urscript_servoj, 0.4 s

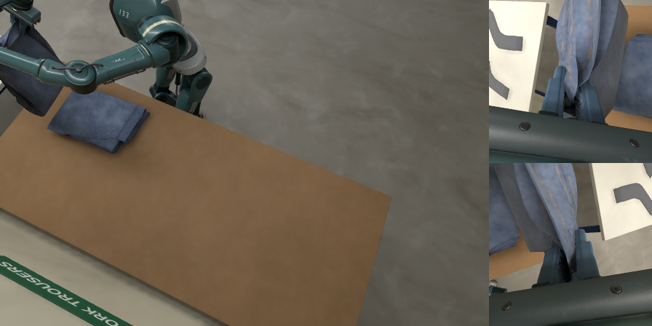R joints 131 25 -101 106 -91 94 35, 479 -103 409, 59 -23 -77, 47 -68 56, 12. L joints 103 11 -74 53 -65 84 -105, 569 -33 408, 3 -62 -79, -47 69 -56, 13. Torso joints 407. Base. Camera 185 997 1181, -17 -27 -95, -85 53 0
servoj([2.2862, 0.4353, -1.7582, 1.8470, -1.5963, 1.6337, 0.6178]) # right
rq_move(227) # right
servoj([1.7999, 0.1989, -1.2902, 0.9265, -1.1339, 1.4635, -1.8241]) # left
rq_move(225) # left
set_torso([0.407])
set_base([0.000, 0.000, 0.0000])

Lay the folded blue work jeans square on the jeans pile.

servoj([2.2519, 0.3812, -1.7661, 1.8298, -1.6233, 1.6088, 0.6406]) # right
rq_move(241) # right
servoj([1.7640, 0.2652, -1.2921, 0.9896, -1.1419, 1.4431, -1.8278]) # left
rq_move(240) # left
set_base([0.000, 0.000, -0.0002])
